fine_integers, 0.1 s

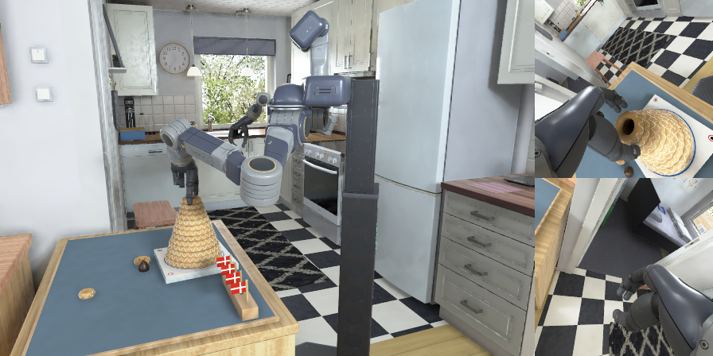R 457 -385 291, 1 0 -100, 98 20 1, 23, tips 15 28 124, 24 66 125, 6 65 125, -10 40 66, -22 39 60. L 371 270 225, 0 0 -100, -35 93 0, 68, tips 15 -5 124, 24 -89 126, 6 -88 125, -10 -41 65, -21 -39 59. Base. Camera -175 1310 547, 27 -94 -22, -96 -28 -1
45745,-38535,29061,19787,24343,69,2296,1482,2773,12440,2366,6591,12493,637,6547,12500,-973,3992,6572,-2157,3868,5950,37053,27014,22522,-5663,30889,-60,6831,1473,-517,12450,2393,-8876,12565,642,-8821,12542,-973,-4076,6550,-2103,-3876,5930,0,0,0

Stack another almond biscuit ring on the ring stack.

45755,-38539,29058,19788,24344,67,2277,1468,2781,12439,2364,6596,12492,635,6553,12498,-979,4010,6514,-2137,3862,5951,37440,27089,23788,-5531,30971,19,6813,1458,-552,12451,2387,-8913,12557,637,-8842,12544,-977,-4028,6584,-2072,-3882,5933,-4,6,-1
